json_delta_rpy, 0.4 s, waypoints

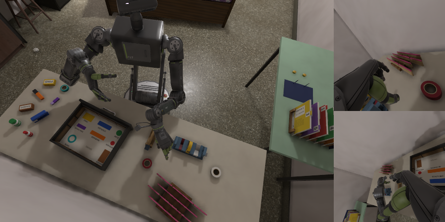R 413 -60 353, 8 99 -15, 91 -13 -38, 96, tips 15 -12 123, 21 106 124, 4 106 125, -13 107 122, -28 104 102. L 643 222 114, 41 12 -90, -71 -58 -40, 49, tips 15 -3 124, 15 -90 126, 6 -44 74, -10 -40 66, -21 -39 59. Base. Camera 810 213 1024, -42 1 -91, -10 99 5

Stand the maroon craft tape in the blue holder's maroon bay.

{"right": {"position": {"x": 0.0, "y": 0.2, "z": 0.0}, "rotation": {"roll": -0.1, "pitch": 0.0, "yaw": 0.0}}, "left": {"position": {"x": 21.3, "y": -47.0, "z": -13.6}, "rotation": {"roll": -22.8, "pitch": -2.2, "yaw": 12.2}, "thumb": {"thumb_x": 0.1, "thumb_y": 0.3, "thumb_z": 0.0}, "index": {"index_x": 0.0, "index_y": -0.2, "index_z": 0.0}, "middle": {"middle_x": 0.0, "middle_y": 0.2, "middle_z": -0.8}, "ring": {"ring_x": 0.0, "ring_y": 0.1, "ring_z": -0.1}, "little": {"little_x": 0.2, "little_y": 0.0, "little_z": 0.1}}, "base": {"forward": 0.0, "left": 0.1, "turn_left": 0.0}}
